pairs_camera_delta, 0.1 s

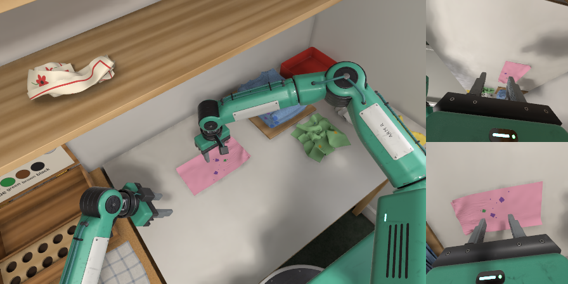R 4 43 1034, 7 58 81, -82 49 -29, 51. L -144 179 840, 52 19 83, -57 -64 51, 50. Base. Camera 938, -7 -58 -81

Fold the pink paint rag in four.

R: position x=+0 y=+0 z=+1 | L: position x=+0 y=+0 z=+0 | base forward=+0 left=+0 turn_left=+0.0
